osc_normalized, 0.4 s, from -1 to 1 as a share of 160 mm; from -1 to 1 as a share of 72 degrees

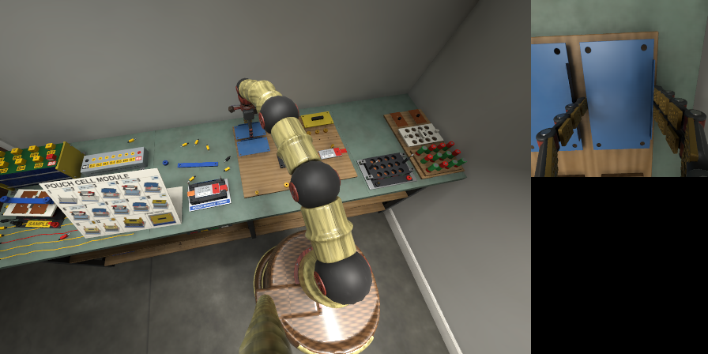R 806 205 32, 0 0 -100, 99 11 0, 93. Camera 45 189 942, 44 -4 -89, -9 -100 0

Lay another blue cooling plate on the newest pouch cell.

[-0.042, 0.026, 0.316, 0.000, 0.000, 0.000, -0.27]
